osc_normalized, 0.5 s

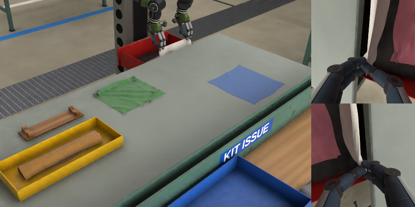R 283 -163 828, 44 -1 -90, 90 -1 44, 0, tips 0 -4 145, 12 4 146, -12 4 145. L 287 56 830, 44 -1 -90, -90 1 -44, 0, tips 0 5 145, 12 -3 146, -12 -3 146. Base. Camera 1651 -1557 1724, -59 59 -54, 70 72 2

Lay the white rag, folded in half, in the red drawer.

[0.009, 0.002, -0.042, 0.002, 0.014, 0.002, 1.00, 0.000, 0.000, 0.000, 0.000, 0.000, 0.000, 0.000, 0.000, 0.000, 0.005, -0.002, -0.039, -0.001, 0.026, 0.000, 1.00, 0.000, 0.000, 0.000, 0.000, 0.000, 0.000, 0.000, 0.000, 0.000, 0.000, 0.000, 0.000]
